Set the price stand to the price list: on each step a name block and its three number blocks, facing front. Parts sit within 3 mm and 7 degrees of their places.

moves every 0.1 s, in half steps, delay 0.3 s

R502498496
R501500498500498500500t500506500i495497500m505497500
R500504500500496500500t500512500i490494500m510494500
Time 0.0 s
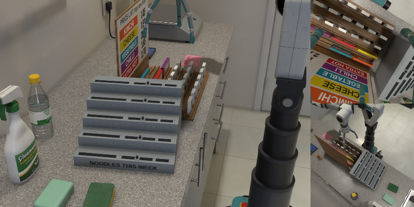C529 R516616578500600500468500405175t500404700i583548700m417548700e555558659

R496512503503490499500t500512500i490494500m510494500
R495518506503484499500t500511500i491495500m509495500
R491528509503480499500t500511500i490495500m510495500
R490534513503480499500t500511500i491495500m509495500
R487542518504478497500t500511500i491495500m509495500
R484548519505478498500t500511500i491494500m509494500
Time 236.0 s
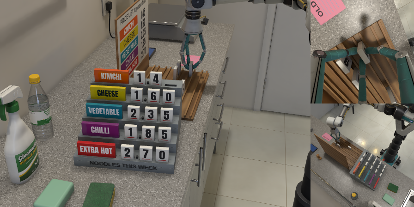C529 R538668626500600500525500403017t500485699i513507700m488509700e628586605

R498448486502510501500
R495436469500522500500
R489432453500532500500e495486502
R487436439500540500500
R484440426500542500500
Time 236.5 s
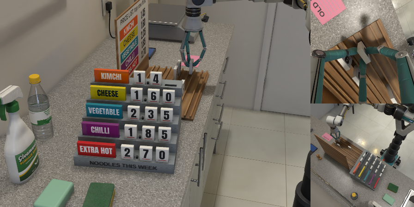C529 R538663625500600500522500402017t500485699i513507700m488509699e628585605

R481442414500544500500
R479442404498546499500
R475440395498546499500
R474442388498546499500
R472444381498546499500
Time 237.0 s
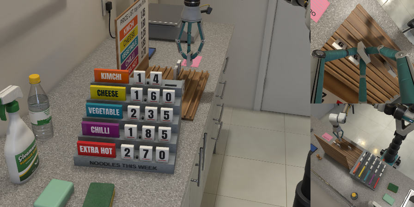C529 R534650611499600501492500400017t500485699i513507700m488509699e626583605

R472448376498546499500e452470495
R471448374500546500500e445462494
R471450374500546500500
R472454372498546499500
R470460373498546499500
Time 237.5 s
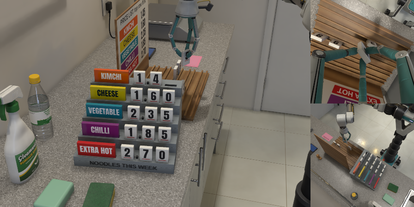C529 R527637584499600500455500411017t500485699i513507700m488509699e615578604

R470464373498546499500
R472468378498546499500e426468478
R473470383497546501500e432462475
R475474389497546501500e435466474
R477480394499544502500e436472472
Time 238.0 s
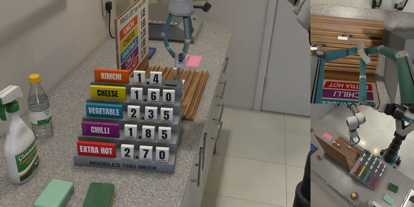C529 R521630559500600501430500429017t500485699i513507700m488509699e598571601

R479486404500538500500e439476471
R481494414500532500500
R486502431498524499500
R491512454
R498514477
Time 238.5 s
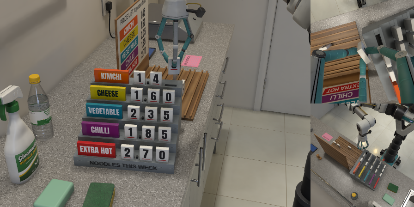C529 R515626537500600501411500454017t500485699i513507700m488509699e583563594

R500510491
R502502496499500502500
hold
R502498496
hold
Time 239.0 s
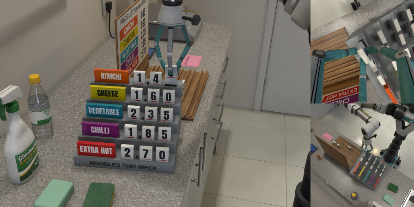C529 R513628529500600500408500462017t500485699i513507700m488509699e579563592

hold
R502504496500506500500
R502508496500510500500
R502512496500510500500
R502510496
R502510496
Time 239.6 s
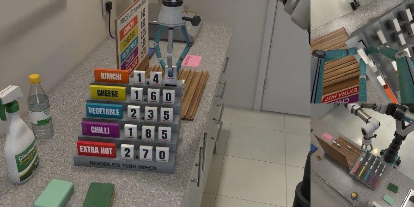C529 R513628529500600500407500463017t500485699i513507700m488509699e579564592

R502510496
R501512498
R501514498
R504512497
R502510496
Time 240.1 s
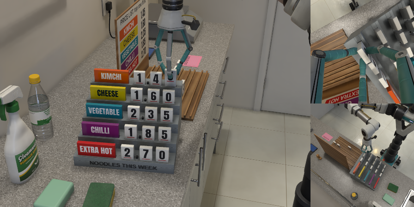C529 R513631529500600499406500466017t500485699i513507700m488509699e579565592

hold
hold
hold
Rt500489500i511506500m489506500
Ri510506499m490506499
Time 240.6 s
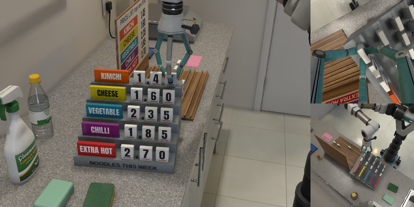C529 R513634529500600499406500466017t500485699i513506699m488509699e579566593

Rt500489500i510506499m490506499
Ri506504500m494502500
Rt500499501i502502501m498500501
Rt500501501i499500501m500499501
hold
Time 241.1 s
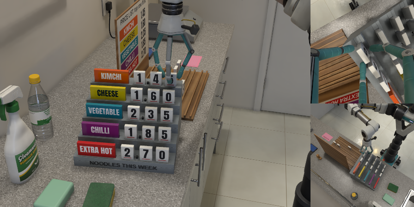C529 R513634529500600499406500466043t500472699i524513698m476515698e579566593

Rm501499500
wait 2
R504478497
R502454496
R501420489e499462488
R500400478e495448482
R498396468
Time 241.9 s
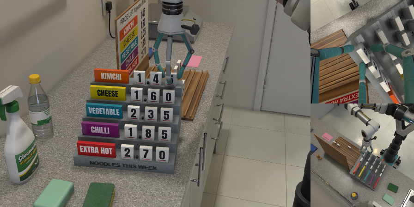C529 R513632529500600499406500466041t500473700i523513699m477514699e579565592

R498408462
R498432466
R498454472
R500476482
hold
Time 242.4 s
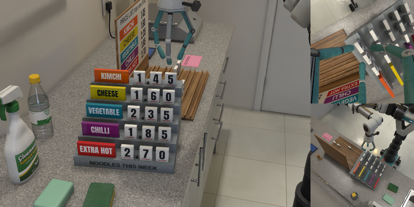C529 R512612524499600500406499466041t500473700i523513699m477514699e576555587

hold
hold
hold
hold
hold
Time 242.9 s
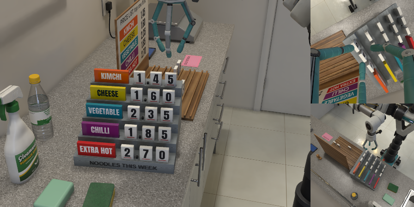C529 R512609522500600499406500466041t500473700i523513699m477514699e575553586

hold
hold
hold
hold
hold
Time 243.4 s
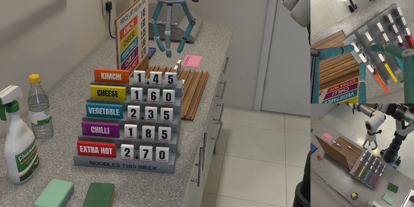C529 R512609522500600499406500466041t500473700i523513699m477514699e575553586

hold
hold
hold
hold
hold
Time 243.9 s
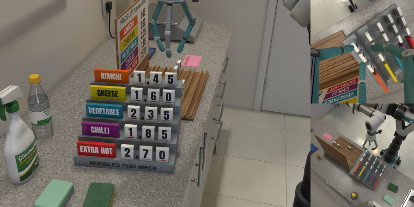C529 R512609522500600499406500466041t500473700i523513699m477514699e575553586

done
